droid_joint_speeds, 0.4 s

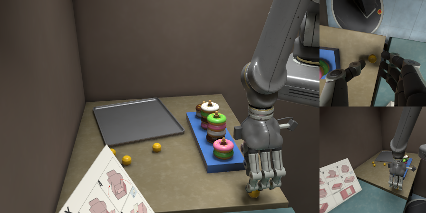R joints -104 31 -20 136 -136 -20 98, 88 362 64, -1 1 -100, -73 68 1, 40, tips 0 -33 176, 30 31 179, 0 31 178, -30 32 178. Torso joints 809. Camera -207 1144 629, 56 -72 -40, -80 -60 -3

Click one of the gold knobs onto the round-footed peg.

[0.01, 0.01, 0.02, 0.00, 0.01, 0.03, -0.03, 0.73, 0.000, 0.000, 0.000, 0.000, 0.000, 0.000, 0.000, 0.000, 0.000, 0.000, 0.000, 0.000, 0.000]
